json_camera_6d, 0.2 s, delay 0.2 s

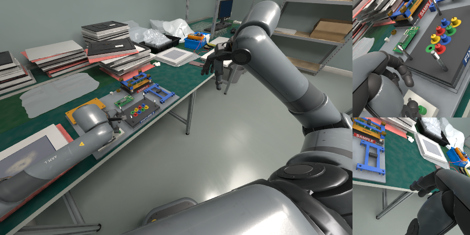R 146 -161 488, 0 66 75, -29 -72 63, 96, tips 17 -13 122, 29 106 123, 6 107 125, -18 107 121. L -289 42 583, -1 63 77, 33 73 -60, 12, tips 18 -27 107, 26 -66 109, 6 -44 75, -13 -41 66. Base. Camera 526, 0 -66 -75
{"right": {"position": [0.146, -0.161, 0.488], "rotation": [-0.957, 0.218, -0.192, -0.290, -0.721, 0.629], "gripper": 0.096, "thumb": [0.017, -0.013, 0.122], "index": [0.029, 0.106, 0.123], "middle": [0.006, 0.107, 0.125], "ring": [-0.018, 0.107, 0.121]}, "left": {"position": [-0.289, 0.042, 0.583], "rotation": [0.944, -0.246, 0.220, 0.330, 0.733, -0.595], "gripper": 0.012, "thumb": [0.018, -0.027, 0.107], "index": [0.026, -0.066, 0.109], "middle": [0.006, -0.044, 0.075], "ring": [-0.013, -0.041, 0.066]}, "base": [0.000, 0.000, 0.000]}

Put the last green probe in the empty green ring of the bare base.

{"right": {"position": [0.147, -0.161, 0.488], "rotation": [-0.957, 0.218, -0.191, -0.290, -0.721, 0.629], "gripper": 0.096, "thumb": [0.017, -0.013, 0.122], "index": [0.029, 0.106, 0.124], "middle": [0.006, 0.107, 0.125], "ring": [-0.018, 0.107, 0.121]}, "left": {"position": [-0.295, 0.077, 0.602], "rotation": [0.961, -0.205, 0.184, 0.276, 0.740, -0.613], "gripper": 0.012, "thumb": [0.018, -0.027, 0.107], "index": [0.025, -0.067, 0.108], "middle": [0.006, -0.044, 0.074], "ring": [-0.013, -0.041, 0.066]}, "base": [0.000, 0.000, 0.000]}
